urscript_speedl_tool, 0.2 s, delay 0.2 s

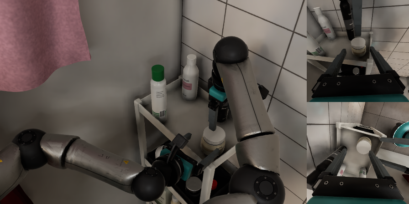R 160 566 532, 7 99 16, -69 16 -70, 72. L 102 615 476, 59 38 72, 77 0 -63, 76. Camera 697, -3 69 72, 100 4 0

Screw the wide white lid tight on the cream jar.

halt
